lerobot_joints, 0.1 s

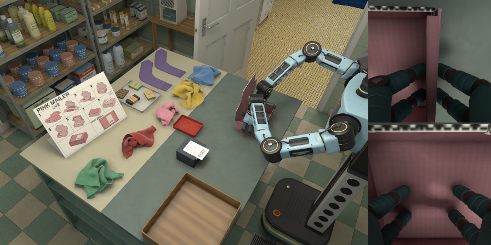R joints 102 9 -127 83 -72 58 152, 480 -33 17, 0 0 -100, -5 100 0, 51, tips 18 -31 131, 19 36 130, -19 33 131, -19 -32 131. L joints 60 31 -69 94 -116 97 150, 475 115 36, 0 2 -100, -5 100 2, 5, tips 19 11 128, 19 -9 128, -19 -10 128, -19 11 129. Torso joints 724. Base. Camera 211 1220 1233, 36 -58 -73, -84 -54 1
{"right_j1.pos": 101.7, "right_j2.pos": 9.2, "right_j3.pos": -126.7, "right_j4.pos": 82.8, "right_j5.pos": -71.9, "right_j6.pos": 58.0, "right_j7.pos": 151.9, "right_grip.pos": 46, "right_thumb_x.pos": 18.4, "right_thumb_y.pos": -31.3, "right_thumb_z.pos": 130.6, "right_index_x.pos": 18.6, "right_index_y.pos": 36.0, "right_index_z.pos": 130.4, "right_middle_x.pos": -18.6, "right_middle_y.pos": 33.1, "right_middle_z.pos": 130.6, "right_ring_x.pos": -18.6, "right_ring_y.pos": -32.5, "right_ring_z.pos": 130.7, "left_j1.pos": 59.9, "left_j2.pos": 30.7, "left_j3.pos": -68.9, "left_j4.pos": 94.4, "left_j5.pos": -115.6, "left_j6.pos": 97.0, "left_j7.pos": 150.4, "left_grip.pos": 4, "left_thumb_x.pos": 18.6, "left_thumb_y.pos": 11.4, "left_thumb_z.pos": 128.3, "left_index_x.pos": 18.6, "left_index_y.pos": -9.4, "left_index_z.pos": 127.7, "left_middle_x.pos": -18.6, "left_middle_y.pos": -9.7, "left_middle_z.pos": 127.8, "left_ring_x.pos": -18.6, "left_ring_y.pos": 10.7, "left_ring_z.pos": 128.7, "t1.pos": 723.5, "forward.pos": 0.0, "left.pos": 0.0, "turn_left.pos": 0.0}

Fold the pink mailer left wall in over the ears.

{"right_j1.pos": 100.6, "right_j2.pos": 9.1, "right_j3.pos": -127.2, "right_j4.pos": 81.9, "right_j5.pos": -72.1, "right_j6.pos": 57.7, "right_j7.pos": 151.3, "right_grip.pos": 51, "right_thumb_x.pos": 18.5, "right_thumb_y.pos": -35.7, "right_thumb_z.pos": 131.3, "right_index_x.pos": 18.6, "right_index_y.pos": 36.6, "right_index_z.pos": 130.7, "right_middle_x.pos": -18.6, "right_middle_y.pos": 35.3, "right_middle_z.pos": 131.3, "right_ring_x.pos": -18.6, "right_ring_y.pos": -35.5, "right_ring_z.pos": 131.3, "left_j1.pos": 62.3, "left_j2.pos": 25.5, "left_j3.pos": -73.2, "left_j4.pos": 89.7, "left_j5.pos": -118.9, "left_j6.pos": 101.9, "left_j7.pos": 152.0, "left_grip.pos": 0, "left_thumb_x.pos": 18.6, "left_thumb_y.pos": 8.1, "left_thumb_z.pos": 127.1, "left_index_x.pos": 18.6, "left_index_y.pos": -1.1, "left_index_z.pos": 124.3, "left_middle_x.pos": -18.6, "left_middle_y.pos": -1.1, "left_middle_z.pos": 124.3, "left_ring_x.pos": -18.6, "left_ring_y.pos": 1.2, "left_ring_z.pos": 124.7, "t1.pos": 722.3, "forward.pos": 0.0, "left.pos": 0.0, "turn_left.pos": 0.0}
